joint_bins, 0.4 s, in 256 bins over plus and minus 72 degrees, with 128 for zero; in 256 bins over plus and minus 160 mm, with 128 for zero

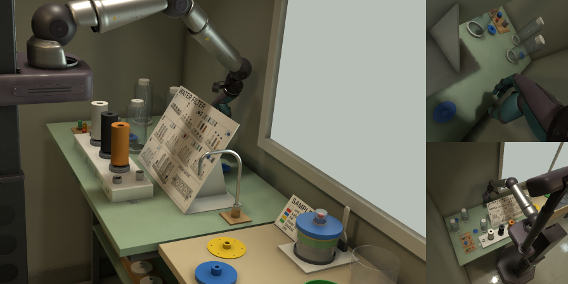R joints -1 78 7 51 23 53 -123, 668 112 126, 20 -18 -96, -30 92 -23, 30, tips 15 24 125, 23 69 125, 6 69 125, -10 40 66, -21 39 60. Torso joints 884. Base. Camera -232 -1456 744, 45 82 -35, 89 -45 8

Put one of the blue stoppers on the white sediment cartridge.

151 139 139 130 131 130 100 80 128 128 128 128 128 128 128 128 128 128 128 128 128 128 128 128 128 128 128
